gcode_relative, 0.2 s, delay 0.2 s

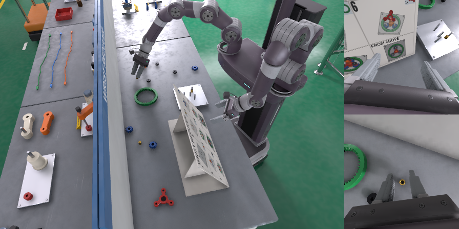R 535 -477 36, 60 16 -78, 26 -97 1, 36. L 357 92 112, 44 -55 -71, -78 -62 1, 94. Base. Camera 873 603 974, -30 -56 -77, -85 52 -4

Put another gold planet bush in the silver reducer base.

T1 G91 G1 X-0.4 Y-0.2 Z-2.9
